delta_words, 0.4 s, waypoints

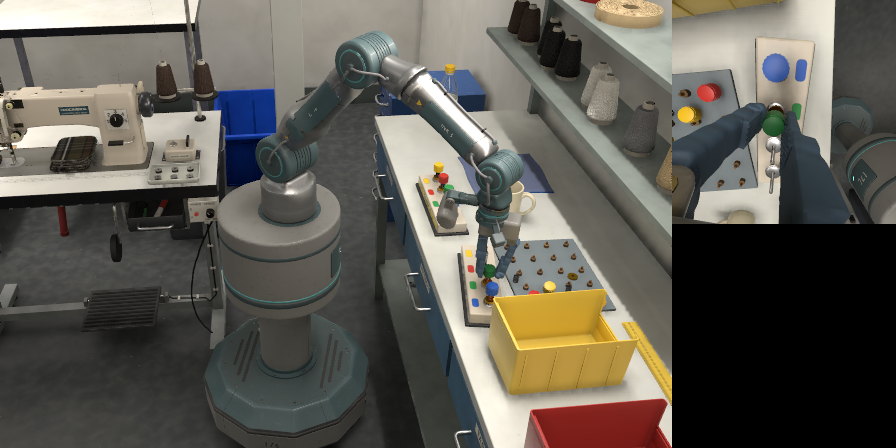R 326 946 1215, -1 100 -1, -95 -1 30, 24. Camera 1025, 0 56 83, 100 0 0

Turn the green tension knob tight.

R right 8 away 8 cw 55 tipright 1 close 10
